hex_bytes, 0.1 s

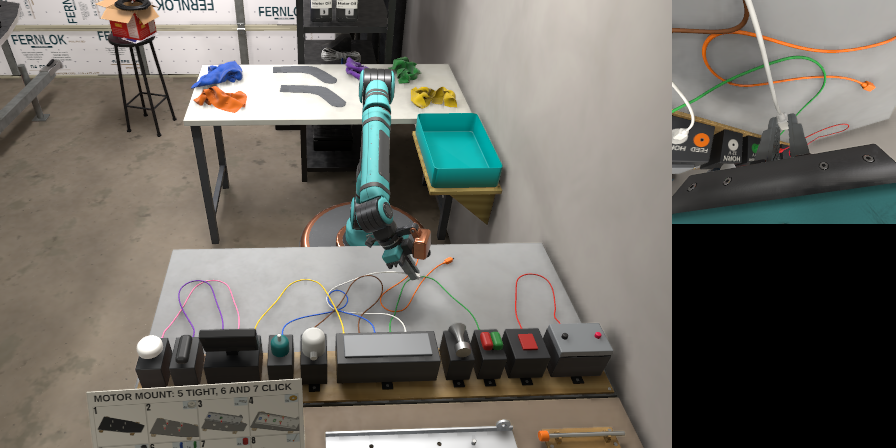R 242 1117 1100, 55 81 -19, 35 -1 94, 13. Camera 1209, 1 65 76, 100 -1 0

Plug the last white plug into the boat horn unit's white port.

73D79688C9007F2958FFA
